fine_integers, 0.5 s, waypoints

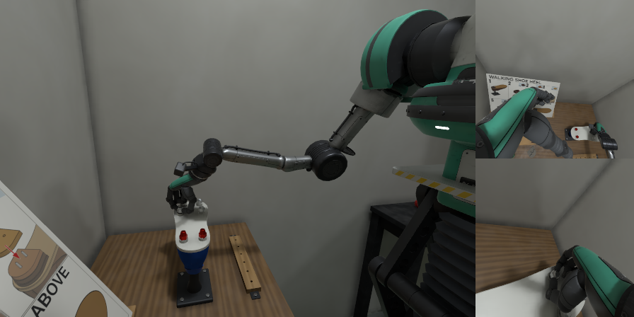R 528 -385 169, 0 2 -100, 72 -69 -1, 4, tips 18 33 106, 18 61 108, 7 44 68, -10 40 60, -21 39 55. L 498 30 646, -4 -73 -68, -93 -22 29, 96, tips 15 12 123, 21 -106 124, 4 -106 125, -13 -107 122, -28 -104 102. Base. Camera 514 262 494, -23 -94 -24, -97 23 2
52809,-38514,16881,-28771,-12284,-126,437,1837,3284,10580,1799,6084,10762,676,4358,6783,-970,3964,6039,-2068,3936,5466,49794,3041,64567,19615,-13571,5492,9600,1504,1197,12309,2112,-10563,12424,394,-10617,12531,-1257,-10692,12153,-2814,-10439,10221,0,0,0

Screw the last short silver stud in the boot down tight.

52830,-38304,16882,-30962,4948,-29,0,1858,3999,10246,1887,5396,10452,677,4361,6390,-969,4064,5742,-2106,4039,5205,49807,3021,64573,19614,-13571,5492,9600,1503,1196,12309,2112,-10563,12425,394,-10616,12531,-1257,-10692,12153,-2814,-10439,10221,0,-2,0
